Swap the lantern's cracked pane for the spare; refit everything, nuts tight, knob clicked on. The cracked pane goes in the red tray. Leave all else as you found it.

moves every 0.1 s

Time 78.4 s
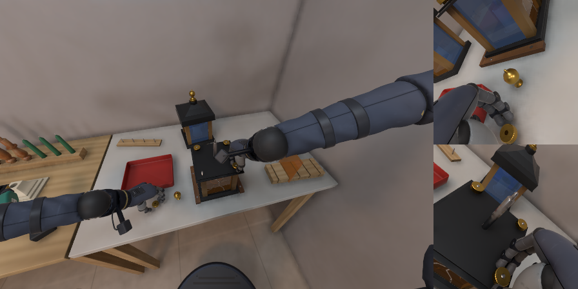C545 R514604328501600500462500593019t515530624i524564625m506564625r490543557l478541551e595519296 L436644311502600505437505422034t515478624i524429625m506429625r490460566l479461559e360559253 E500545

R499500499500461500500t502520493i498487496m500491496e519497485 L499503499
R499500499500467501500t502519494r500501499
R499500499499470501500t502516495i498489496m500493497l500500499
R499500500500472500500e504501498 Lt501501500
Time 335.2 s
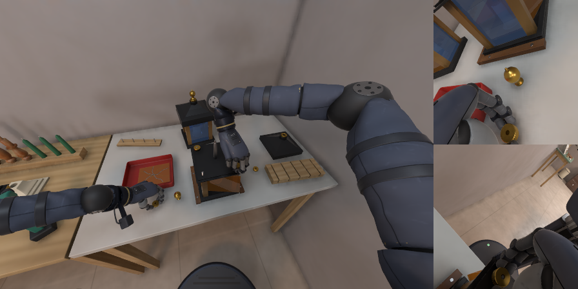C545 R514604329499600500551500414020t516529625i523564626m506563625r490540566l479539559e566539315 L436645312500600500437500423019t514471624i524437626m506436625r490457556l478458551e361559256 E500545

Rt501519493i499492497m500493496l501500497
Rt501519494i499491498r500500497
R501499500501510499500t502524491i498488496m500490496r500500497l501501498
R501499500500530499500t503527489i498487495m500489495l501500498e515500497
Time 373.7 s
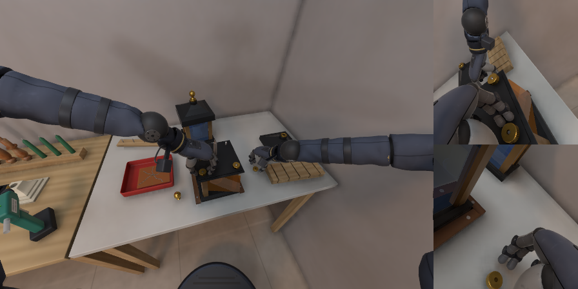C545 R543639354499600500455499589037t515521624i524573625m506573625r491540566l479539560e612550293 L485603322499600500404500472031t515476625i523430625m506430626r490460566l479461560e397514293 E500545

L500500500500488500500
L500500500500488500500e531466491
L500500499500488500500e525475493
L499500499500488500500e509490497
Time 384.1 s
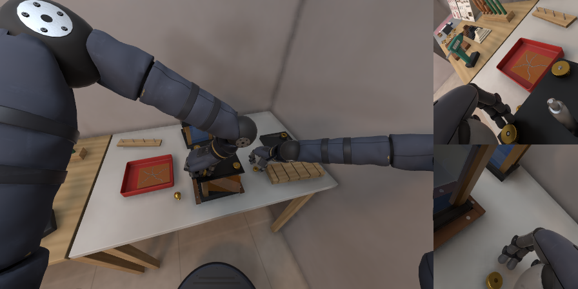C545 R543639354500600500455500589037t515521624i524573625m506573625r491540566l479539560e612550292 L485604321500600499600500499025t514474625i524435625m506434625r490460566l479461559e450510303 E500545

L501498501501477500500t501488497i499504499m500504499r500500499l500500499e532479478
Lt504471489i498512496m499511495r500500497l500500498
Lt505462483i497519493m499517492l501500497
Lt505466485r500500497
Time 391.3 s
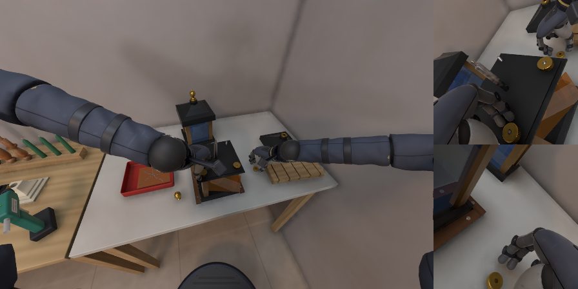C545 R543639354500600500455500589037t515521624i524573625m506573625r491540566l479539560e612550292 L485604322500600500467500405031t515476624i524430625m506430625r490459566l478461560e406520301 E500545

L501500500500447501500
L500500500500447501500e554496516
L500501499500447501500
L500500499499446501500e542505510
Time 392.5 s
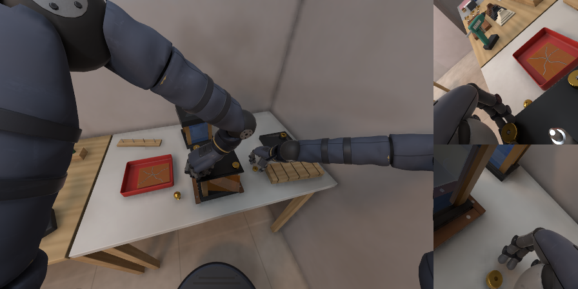C545 R543639354499600500455499589037t515521624i524573625m506573625r491540566l479539560e611550293 L484604322499600500598501518022t514471624i524436625m506434625r490459566l478461559e457505299 E500545

Lt504468486i497516494m499514494
L498499501500500500500t505468486r500500497l501499497
Li498516494m500512495r500500497
L498500500500505500500t506471489i498515495m500510497l501499498
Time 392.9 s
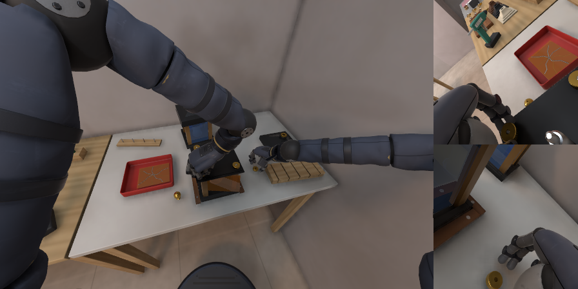C545 R543639354499600500455499589037t515521624i524573625m506573625r491540566l479539560e612550293 L485604321500600500598501519017t513469624i523437625m506438623r490459562l479460556e458505298 E500545

L497500500500524500500t506474491i498514496m500509497r500500497l500500498e482504508
L497500501500543500500t505479493i498511497m500507498l500500498e463514518
L498500501500552500500t503485496i499508498m500503499r500499497l500500498e456519520
L498500501500554499500t502488496i499506498m500501499r500499497l500499498e455520516
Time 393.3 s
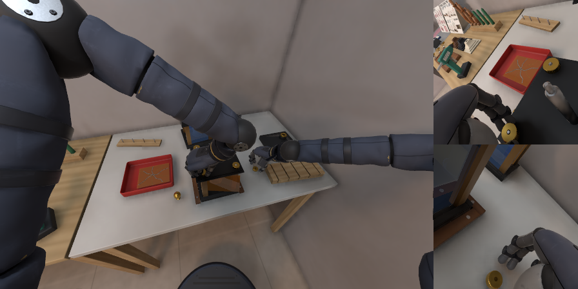C545 R543639354499600500455499589037t515521624i524573625m506573625r491540566l479539560e612550293 L485604321499600499595500469018t514470624i523437625m506438624r490459559l479460553e446509304 E500545

L499500501500554499500t501491498i500504499m500499500e454520512
L500500501501554500500t501493498i500503499r499499499e452519508
L500500501501554500500t500492498i500504499l500499500
L500500501500554500500t501488496i499506498m500502499
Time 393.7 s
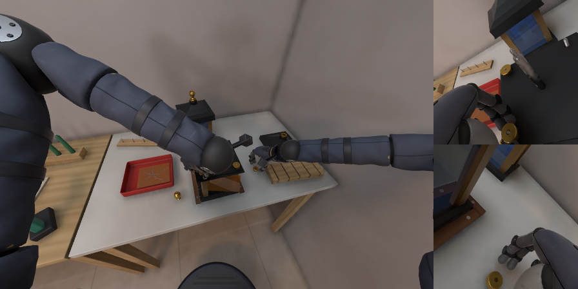C545 R543639354499600500455499589037t515521624i524573625m506573625r491540566l479539560e612550292 L485604321500600500545500411020t515471624i524436625m506437624r490458557l478459552e427516307 E500545

L499500501500554500500t501484496i499508498m500504499r500499499e448501487
L499500501500553499500t501482494m500505498l500500499
L499499500500553499500t501478493i498510497m500507498e446507479
L499500500500552499500t500480494
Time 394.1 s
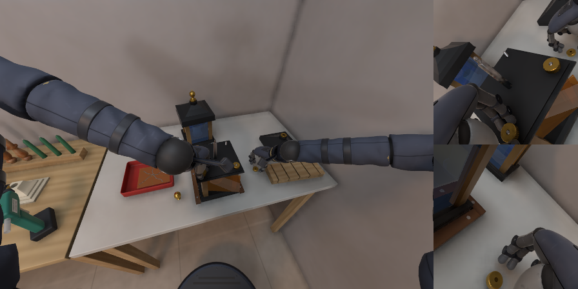C545 R543639354499600500455499589037t515521624i524573625m506573625r491540566l479539560e612551293 L485604321499600499470499405018t516470624i524437625m506437624r490457556l478458551e406518300 E500545

L500500501500547499500t500483495i498509497m500506498e466502480
L499500500500542499500t499485495m500505498
L500500500500537500500t499488496i499506498m500503498e496486488
L500500500500530499500t498490497m500503499
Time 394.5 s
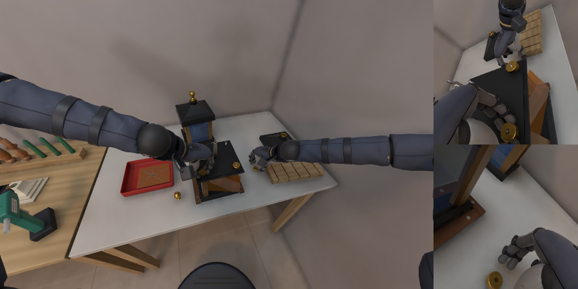C545 R543639354499600500455499589037t515521624i524573625m506573625r491540566l479539560e612550292 L485604321499600499424499435018t515469624i524436625m506436625r490457556l478459551e397516293 E500545

L500499501500525499500t499489497i499507498m500504499e500496497
L500499501501523499500t500484495i499509497m500507498e488518502
L500500501501523499500t500482494i498510497m500508497e480537507
L500500501500527500500e478552510
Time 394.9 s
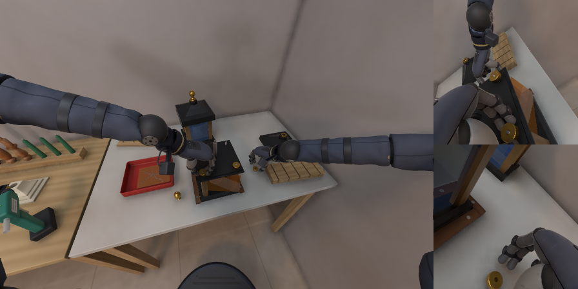C545 R543639354500600500455499589037t515521624i524573625m506573625r491540566l479539560e612550293 L485604321500600500404500471018t514470624i524437625m506437624r490457556l478459551e393521294 E500545

L500499501500533500500t500483495e484557512
L500499501500537500500t500484495m500506497
L500500501500543500500m500506498
L500500500500549500500t500486496i499509498
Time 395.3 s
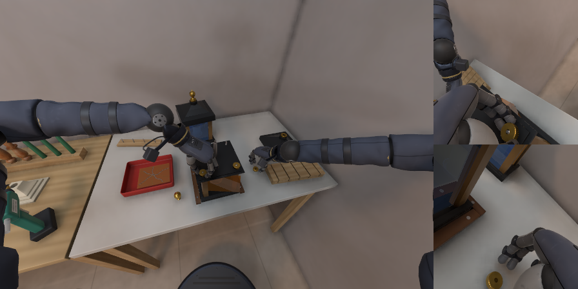C545 R543639354500600500455499589037t515521624i524573625m506573625r491540566l479539560e612551293 L485604321499600500403499524018t514469624i524437625m506436624r490457556l478459551e391541300 E500545

L500499500500553500500e532517524
L500500500500554500500t500487496
L500500500500553501500t500489497i499507498m500506498e542508523
L500500500500553501500t500491498i499505498m500504498
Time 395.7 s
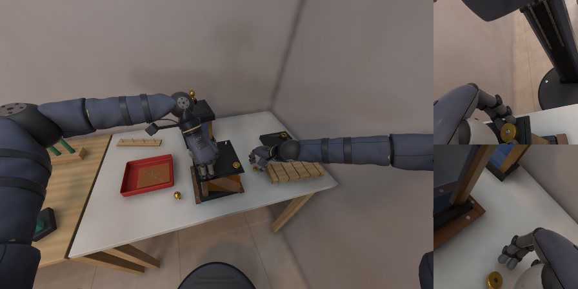C545 R543639354500600500455500589037t515521624i524573625m506573625r491540566l479539560e612550292 L485604321500600500447500585018t514470624i524437626m506436625r490457556l478459551e405547309 E500545

L500500500500553501500t500493498e545499517
L500500500500553501500t500494499i499504499m500503499
L500499500500553501500t500492498e539491509
L500499500500551500500t500491498i499505499m500504499e536485506
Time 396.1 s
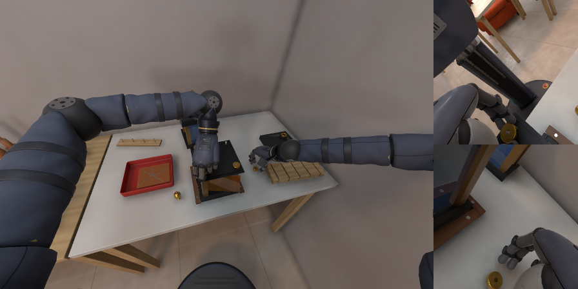C545 R543639354500600500455500589037t515521624i524573625m506573625r491540566l479539560e612550292 L485604321500600500522500597019t514470624i524437626m506436625r490457556l478459551e423546315 E500545

L499500499500535500500t500496499i500502499m500502499
L499500499500515501500t500501500i500500499m500500499
Lt500502500i500498500m500498500
Lt500503500i500496500m500496500
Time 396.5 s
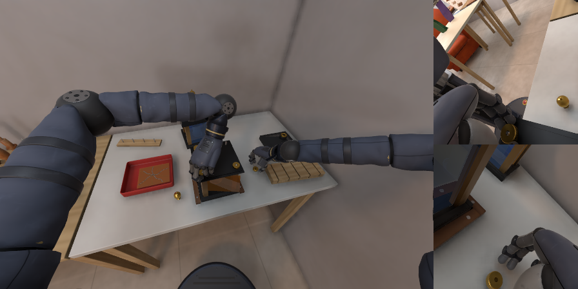C545 R543639354500600500455500589037t515521624i524573625m506573625r491540566l479539560e612550292 L485604321500600500552500585022t514472625i524436625m506435624r490457556l478459551e429544316 E500545

Lt500503499i500495500m500495500
Lt500503500m500497500
Li500497500r500501502l500501502
L500500500500499500500t501501500r500501504l500501503
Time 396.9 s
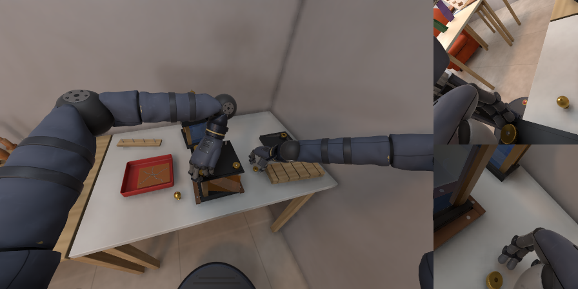C545 R543639354499600500455499589037t515521624i524573625m506573625r491540566l479539560e612550292 L485604321499600500552500586030t513476624i524431625m506431624r490458556l478459551e429544316 E500545

L500500500500482500500m500499501r500503505l501503504e490498498
L500500500500460499500r500501506l501501505
L499500501501448500500r500500504e466500493
L498500500500445500500r500499503l501500503
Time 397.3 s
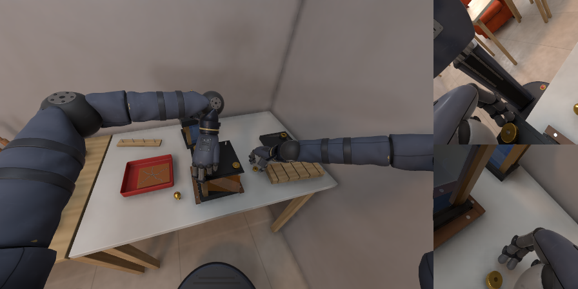C545 R543639354499600500455499589037t515521624i524573625m506573625r491540566l479539560e612550292 L485604321499600500507500600031t514476624i524430625m506430625r490459563l478461557e421544314 E500545

L499500500500444499500r500500502l500500502e455497485
L500500499500444499500r500500502l500500502
L500499499500445500500t501500500
L500499500500445499500r500500501e457489475
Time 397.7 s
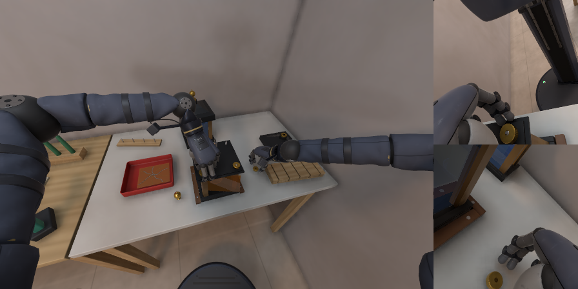C545 R543639354499600500455499589037t515521624i524573625m506573625r491540566l479539560e612550293 L485604321499600500433499574032t514476624i524430625m507427626r490459565l478461559e403543308 E500545

L499499502501445499500
L499500504501445499500m498508497e472473474
L500500506501452499500m497512496
L501500509502461499500m495515496e496461483
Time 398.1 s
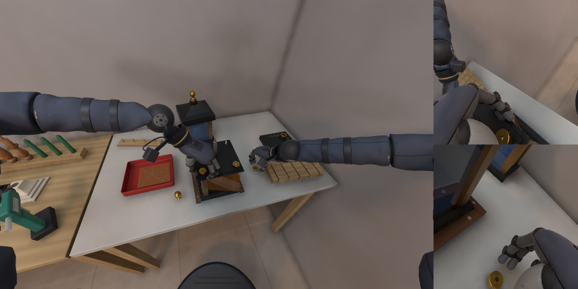C544 R543638355500600501455499589037t515521624i524573625m506573625r491540566l479539560e612551294 L485604320499600498400499509035t515476624i524430625m511421626r490459566l478461560e391533299 E500545

L500502511502465500500m494516496e511451486
L498503512502468500500m494516497e525442487
L495504514502473501500t500496500i499502500m494508499e533444488
L493505514501478502500t502481495i499509498m495509498r500500498l501500498e536452489
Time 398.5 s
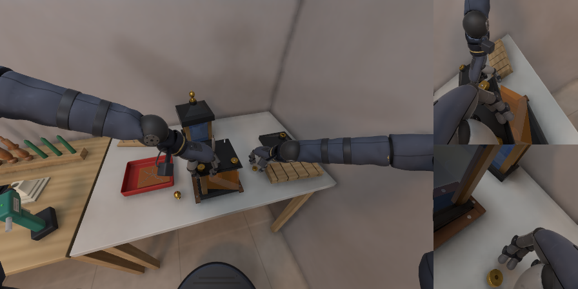C544 R543639355499600501455499589037t515521624i524573625m506573625r491540566l479539560e611551294 L486603320501600500405501468031t515475624i524431625m510428624r490459566l478461560e398512294 E500545

L491507514500480502500t503469489i498516496m495514496r500500497e527470493
L490508513499481502500t500506501i500497500m496503501r500500501l500500501
L489507514500481503500i501491502m496503502r500500502
L488507515500480503500t498521506m495502503e480528509
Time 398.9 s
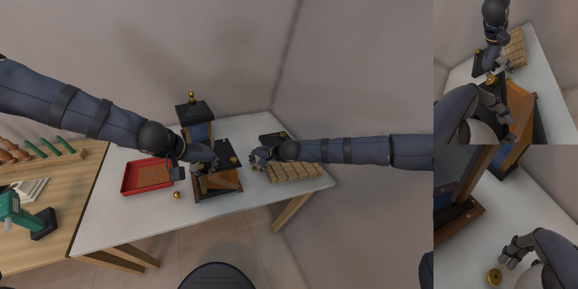C544 R543639355499600501455499589037t515521624i524573625m506573625r491540566l479539560e611551294 L486602319502600499415501447022t516468623i523434624m512428624r490459566l479461559e401507293 E500545

L488508515500474503500m493503503e484529512
L489510516500463503500m492505502e498523516
L489511517500453503500m491506501e517513520
L488512518499445503500m491505501e535504523
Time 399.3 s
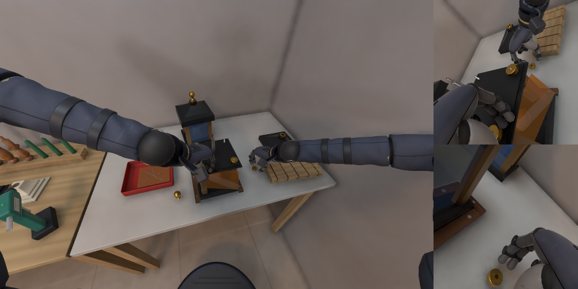C544 R543639355499600501455499589037t515521624i524573625m506573625r491540566l479539560e611551294 L485603321501600501447501415031t515476624i524431625m507430627r490459566l478461560e400516298 E500545

L495506509499444501500m496503499e550496524
L500500499500443502500m501498500e558494522
R503498496 L503499496500443502500m502495500e559497518
L503500498501444501500e549511519
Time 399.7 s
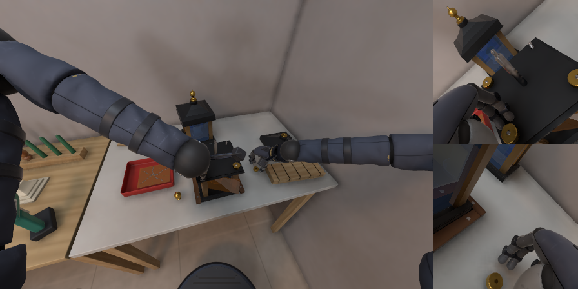C545 R543639354499600500455499589037t515521624i524573625m506573625r491540566l479539560e612550293 L485604322501600500525499403030t515476624i524430625m505432626r490459566l478461560e421514305 E500545

L500501501500445501500m502498500
L498501502499445501500
R498500501 L498500500500445501500t500496500i500503500m501503500e531507506
L500499498500454501500t500495500i500505500m500505500
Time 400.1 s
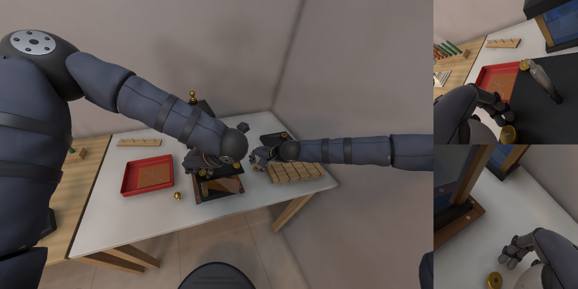C545 R543639354500600500455500589037t515521624i524573625m506573625r491540566l479539560e612550292 L485604321501600500588499452030t515475624i524431625m507430625r490459566l478461560e437520309 E500545

L501499498500465501500t500495500m500505500e518498500
L500501499499471501500t501497499i500501499m500502499l501500499e531471485
L499501500500474500500t502481494i499509497m499509496r500500498l501500498e541457473
L500499501501484500500t504467486i498516495m499515493r500500497l501500497e527472480
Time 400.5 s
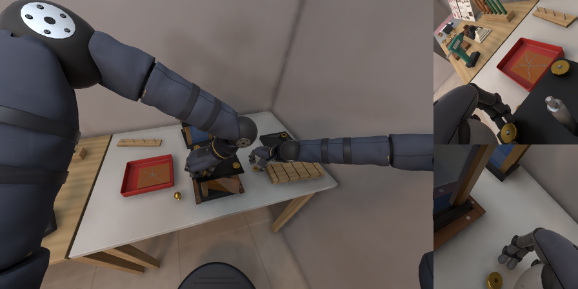C545 R543639354500600500455500589037t515521624i524573625m506573625r491540566l479539560e612550292 L485604321500600500600500496020t514471624i524436624m506436624r490459566l479461559e449511304 E500545

L500499501500494500500t507455476i497522492m499521490
Lt508456475i496524490m499521489r500500497l500500497
Lt508459478i495523490m499520490r500500497
L499499501500506500500t509466484i495517494m499515494l501500498
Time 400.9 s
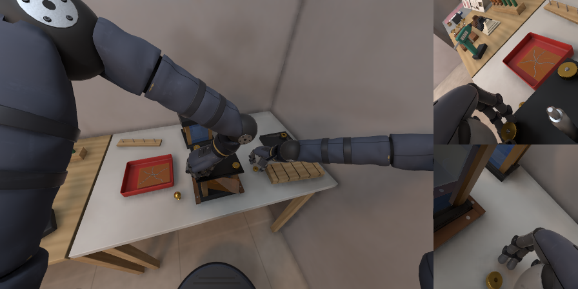C545 R543639354500600500455499589037t515521624i524573625m506573625r491540566l479539560e612550292 L485604321500600500600500502015t511468623i525437625m505439623r490459562l479461556e451509303 E500545

L499500501500526500500t509472489i497514496m501510496r500500497l501499498e482508507
L499500501500545500500t508480493i499510497m500507498l500499498e471509509
L498500502500554499500t504488497i499507498m501503499r500499497l500500498e465510508
L499500503500556500500t502491498i498506499m500501500r500499497l500500498e458514508
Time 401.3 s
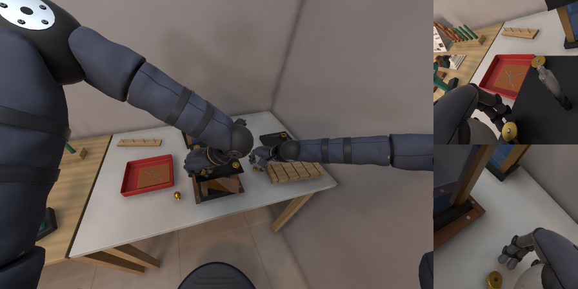C545 R543639354499600500455499589037t515521624i524573625m506573625r491540566l479539560e612550293 L484604321500600499587500450017t515469624i524436625m506439624r490459559l479460553e441512306 E500545

L500500503500556500500t501493498i499504499m500499500l500499498e451519507
L501500502500555499500t501494498i499503499m500498500r499499499e448516501
L501500502500556499500t501495499i500502499m501498500l500499500
L501500501501556499500t502493498i500503499m501500500r500499502l500500502
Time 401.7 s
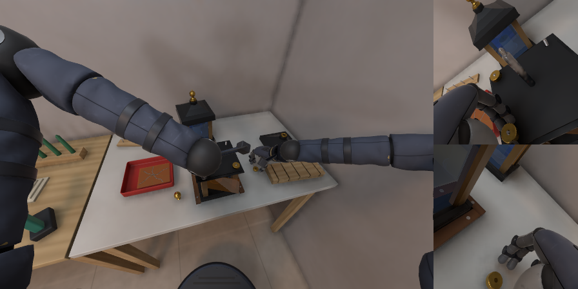C545 R543639354499600500455499589037t515521624i524573625m506573625r491540566l479539560e612550292 L485604321500600499524499403020t515471624i523436625m506436625r490458557l478459551e420518306 E500545

L500500500501556500500t501487497i500505499m500504499r500500502e445505481
L499500500500555500500t500478493i499508498m500509497r500500501l500500501
L499500500500552500500t500473490i498511496m499512495r500500499l500500499e456504477
L499500500500548499500t500476492m499511496r500499498
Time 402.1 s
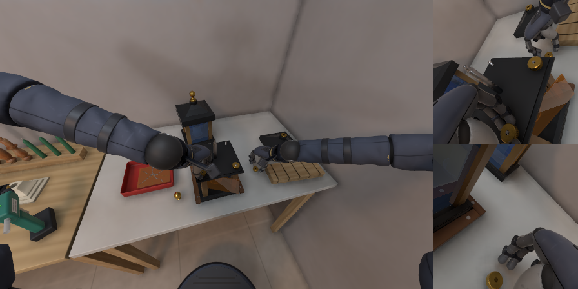C545 R543639354500600500455499589037t515521624i524573625m506573625r491540566l479539560e612551293 L485604321499600500448499415017t517469624i524437625m506437625r490458558l478459553e399520298 E500545

L500500501500540499500t499478493i498510497l500499498
L500500501500531499500t499480493m500509496e496488490
L500500501500526500500t498482494i499508498m501507497r500499499
L500500501500524500500t497486495i500506498m501506498e499499498
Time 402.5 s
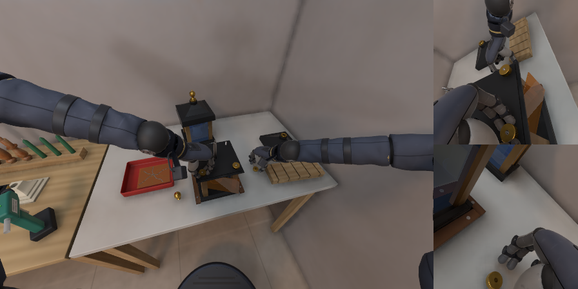C545 R543639354500600500455499589037t515521624i524573625m506573625r491540566l479539560e612550293 L485604321499600500413499450017t516470624i523437625m506437625r490457557l478458551e396516293 E500545

L500500502500524499500t497489497i500505499m500504499e486524503
L500500502500527499500t497490497i500503499m500504499e479545508
L500500502499530500500e482554511
L500500501499531500500e489553511
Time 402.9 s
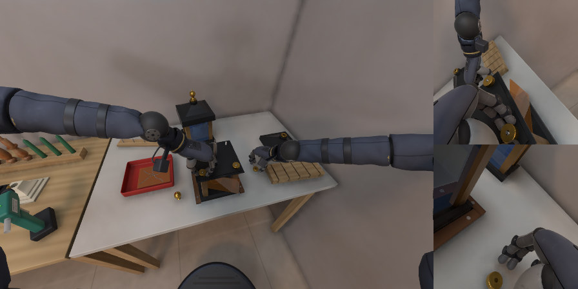C545 R543639354500600500455499589037t515521624i524573625m506573625r491540566l479539560e612550293 L485604321499600500401499487019t515470624i524437625m506436625r490457556l478458551e390531296 E500545

L501500501499536499500t498490497e500553514
L501500501500546500500t498488497i499505499m500506498
L501500501499553500500t498487497
L501500501499556500500t498486496i499506498m500507497
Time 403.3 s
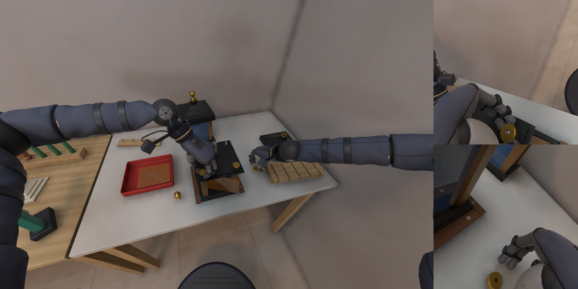C545 R543639354500600500455499589037t515521624i524573625m506573625r491540566l479539560e612550293 L485604321499600501408499539018t515470624i524437625m506436625r490457556l478458551e394548303 E500545

L501500501499556500500t498488496
L502500500499556500500t497491498i499504499m500504499e546504523
L502499500499556500500t497493498i499503499e548495520
L502499500500556500500t498491497m500505498e547491516
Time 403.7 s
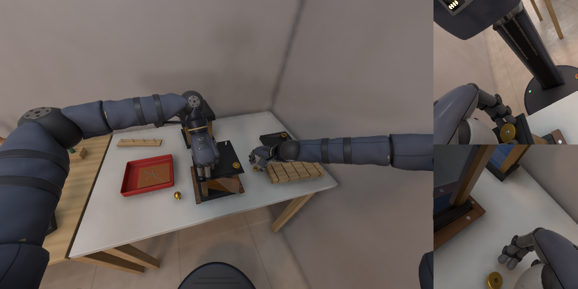C545 R543639354500600500455500589037t515521624i524573625m506573625r491540566l479539560e612550292 L484604321500600500474500597019t514470624i524437625m507435626r490457556l478458551e412551312 E500545

L502500500500556501500t498492498m500504498
L502500499500556501500t498494498e541483508
L502499499499544501500t499491498i499504499m499506498e532478504
L501499499499523501500t499486496i499507498m499509497
